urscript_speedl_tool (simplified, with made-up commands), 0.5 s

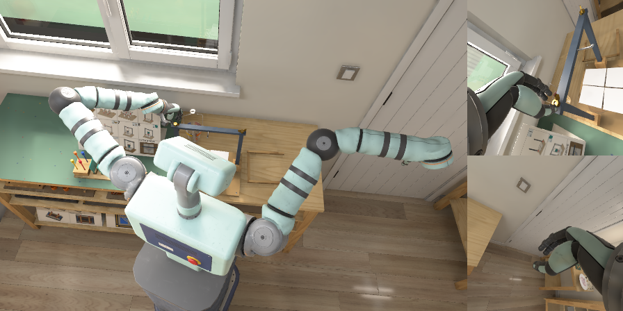R 622 870 567, 0 100 1, 51 -1 86, 22, tips 12 22 104, 20 56 105, 5 57 105. L -170 1125 881, 0 100 -1, -66 -1 -75, 18, tips 13 -24 105, 20 -55 105, 6 -54 105. Base. Camera 1486, 6 84 54, 100 -7 0

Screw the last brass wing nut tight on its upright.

right: speedl(in_tool([0.000, 0.000, 0.000, 0.00, 0.00, 0.00]), a=5)
right: rq_move(185)
right: set_thumb([0.000, 0.000, 0.000])
right: set_index([0.000, 0.000, 0.000])
right: set_middle([0.000, 0.000, 0.000])
left: speedl(in_tool([-0.001, -0.002, -0.003, 0.02, 0.02, -2.04]), a=5)
left: rq_move(198)
left: set_thumb([0.000, 0.000, 0.000])
left: set_index([0.000, 0.000, 0.000])
left: set_middle([0.000, 0.000, 0.000])
set_base([0.000, 0.000, 0.000])
